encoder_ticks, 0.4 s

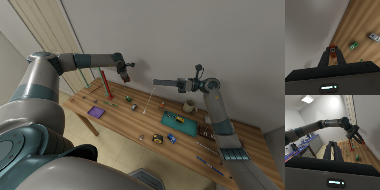R joints 44 9 -33 102 -78 68 -14, 532 145 401, -23 97 -6, 86 17 -48, 10. L joints 92 61 -102 99 -115 64 -9, 708 453 214, 45 12 -88, -71 -55 -44, 25. Torso joints 789. Base. Head 25 45. Camera 130 37 716, 64 30 -71, 42 -91 0
2552,2154,1678,3203,1165,2821,1890,10,3095,2742,889,3175,738,2779,1944,25,789,0,0,2048,2332,2561

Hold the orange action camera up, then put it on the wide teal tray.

2446,2116,1776,3147,1316,2819,1812,0,3122,2771,894,3326,604,2759,1900,0,788,0,0,2048,2331,2561
